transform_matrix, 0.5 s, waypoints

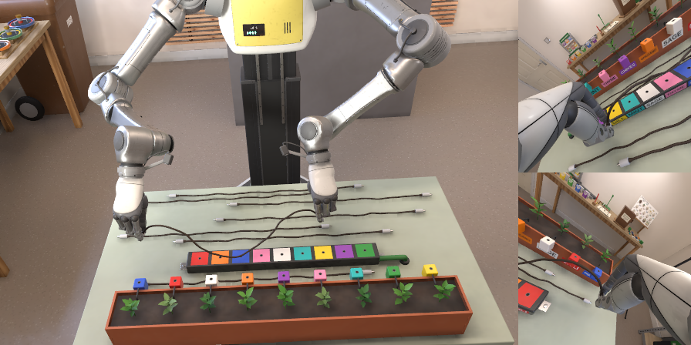R 715 -354 159, 3 -4 -100, 99 -12 4, 0, tips 17 39 136, 17 62 137, 7 48 68, -11 47 60. L 634 109 104, 4 4 -100, -99 -12 -4, 1, tips 16 -36 134, 18 -58 136, 7 -48 68, -11 -47 60. Base. Camera 1483 -14 995, -76 -3 -65, 1 100 -6
right matrix: 0.120 0.992 0.034 0.715 0.992 -0.119 -0.038 -0.354 -0.034 0.038 -0.999 0.159; gripper: 0.000; thumb: 0.017 0.039 0.136; index: 0.017 0.062 0.137; middle: 0.007 0.048 0.068; ring: -0.011 0.047 0.060
left matrix: 0.122 -0.992 0.036 0.634 -0.992 -0.121 0.042 0.109 -0.037 -0.040 -0.999 0.104; gripper: 0.001; thumb: 0.016 -0.036 0.134; index: 0.018 -0.058 0.136; middle: 0.007 -0.048 0.068; ring: -0.011 -0.047 0.060
base: 0.000 0.000 0.000

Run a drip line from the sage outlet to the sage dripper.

right matrix: 0.139 0.986 0.090 0.791 0.927 -0.161 0.339 -0.252 0.348 0.036 -0.937 0.183; thumb: 0.022 0.073 0.121; index: 0.024 0.029 0.121; ring: -0.011 0.046 0.060
left matrix: 0.143 -0.986 0.087 0.682 -0.927 -0.164 -0.338 0.057 0.347 -0.032 -0.937 0.118; gripper: 0.000; thumb: 0.020 -0.066 0.122; index: 0.024 -0.026 0.121; ring: -0.011 -0.046 0.061
